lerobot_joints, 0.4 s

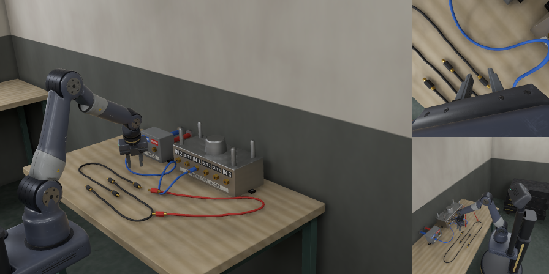R joints -5 31 91 16 49 -60, 526 84 90, 16 22 -96, 82 -57 1, 36. Torso joints 448. Base. Camera -652 -1456 938, 67 65 -36, 68 -74 -6
{"j1.pos": -4.6, "j2.pos": 31.1, "j3.pos": 91.1, "j4.pos": 16.0, "j5.pos": 48.5, "j6.pos": -60.3, "grip.pos": 33, "t1.pos": 448.0, "forward.pos": 0.0, "left.pos": 0.0, "turn_left.pos": 0.0}

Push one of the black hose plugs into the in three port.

{"j1.pos": -15.1, "j2.pos": 31.4, "j3.pos": 95.5, "j4.pos": 19.1, "j5.pos": 47.9, "j6.pos": -76.6, "grip.pos": 33, "t1.pos": 447.9, "forward.pos": 0.0, "left.pos": 0.0, "turn_left.pos": 0.0}
